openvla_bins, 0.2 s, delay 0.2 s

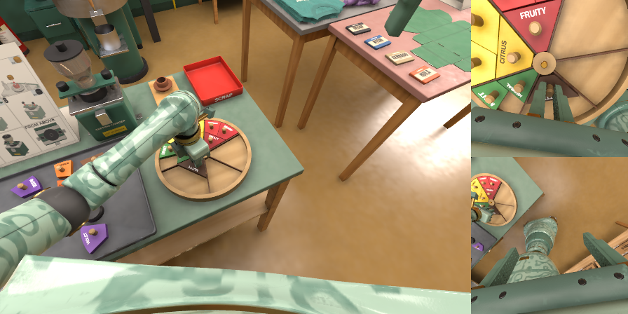R 220 -131 213, 0 53 85, 100 6 -4, 110. L -117 11 644, 0 52 85, 65 65 -40, 13. Base. Camera 1397, 0 -53 -85

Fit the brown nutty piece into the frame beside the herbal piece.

128 128 128 128 128 128 255 128 128 128 128 128 128 0 128 128 128
